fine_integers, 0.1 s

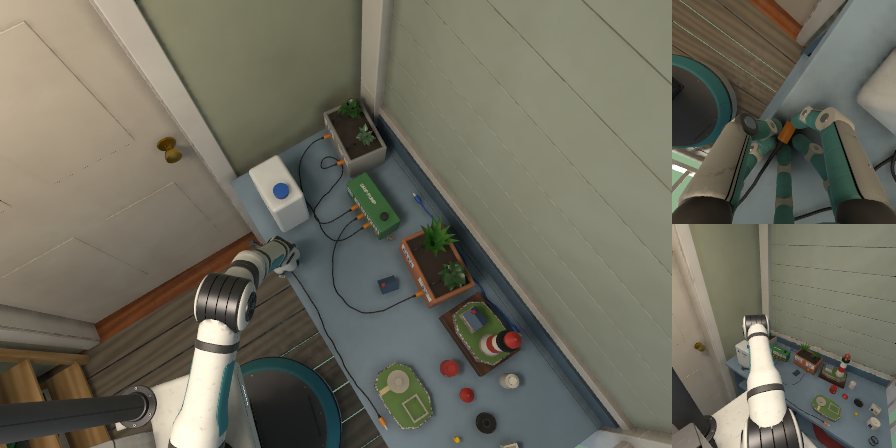R 321 514 17, -4 17 -99, 99 -9 -5, 22, tips 0 -19 147, 27 -8 147, 11 15 147, -12 16 146, -18 -6 147. Base. Camera 418 92 1474, 7 32 -95, 95 -32 -4
32121,51387,1732,-22089,-20132,-1279,2227,0,-1855,14664,2664,-840,14675,1125,1530,14696,-1159,1614,14645,-1808,-620,14655,0,0,0

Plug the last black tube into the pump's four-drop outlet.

32033,51332,1458,-22080,-20125,-1253,1320,0,-1358,14663,2586,-818,14700,775,1029,14694,-858,1211,14642,-1357,-418,14652,3,4,2
